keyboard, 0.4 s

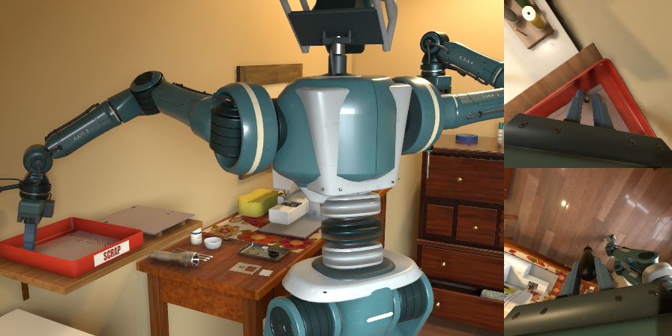R 501 177 1443, 0 100 0, 21 0 -98, 25. L -529 424 1138, -18 98 -5, -23 0 97, 19. Base. Camera 1382, 0 21 98, 100 2 0

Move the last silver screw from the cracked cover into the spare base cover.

R> x25 L> f4
